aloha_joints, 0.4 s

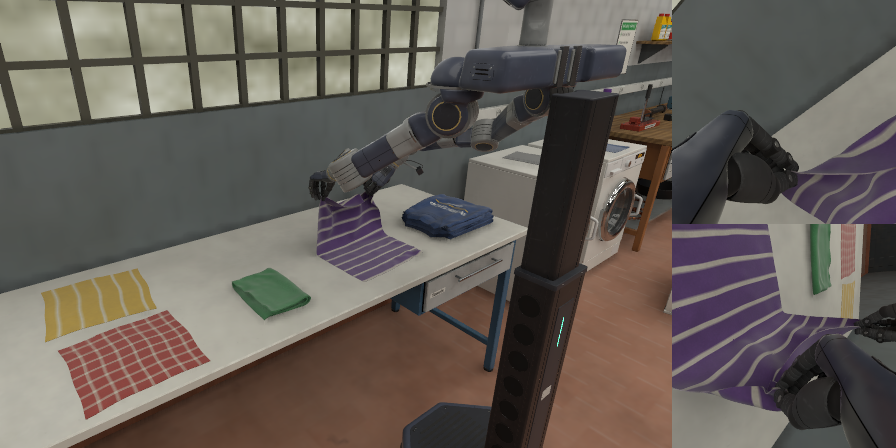R joints 15 59 -66 29 92 -51 -129, 688 -111 997, 62 0 -79, -30 93 -23, 0, tips 15 48 121, 16 59 126, 3 55 124, -13 51 122, -28 53 109. L joints 24 57 -84 57 13 -40 61, 697 133 1032, 26 0 -97, -97 0 -26, 0, tips 14 -41 125, 21 -51 126, 4 -49 124, -12 -47 122, -28 -49 109. Torso joints 809. Base. Camera -591 1082 1611, 72 -57 -40, -62 -79 0
[0.423, 0.987, -1.473, 1.003, 0.225, -0.698, 1.072, 0.00, 0.014, -0.041, 0.125, 0.021, -0.051, 0.126, 0.004, -0.049, 0.124, -0.012, -0.047, 0.122, -0.028, -0.049, 0.109, 0.258, 1.031, -1.146, 0.512, 1.607, -0.892, -2.254, 0.00, 0.015, 0.048, 0.121, 0.016, 0.059, 0.126, 0.003, 0.055, 0.124, -0.013, 0.051, 0.122, -0.028, 0.053, 0.109, 0.809, 0.000, 0.000, 0.000]

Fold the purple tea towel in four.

[0.432, 1.006, -1.484, 1.024, 0.246, -0.715, 1.070, 0.00, 0.020, -0.077, 0.105, 0.019, -0.030, 0.115, 0.005, -0.041, 0.120, -0.012, -0.047, 0.122, -0.028, -0.050, 0.109, 0.279, 1.041, -1.174, 0.552, 1.609, -0.896, -2.219, 0.00, 0.019, 0.071, 0.108, 0.020, 0.038, 0.117, 0.004, 0.048, 0.121, -0.013, 0.051, 0.122, -0.028, 0.053, 0.109, 0.801, 0.000, 0.000, 0.000]
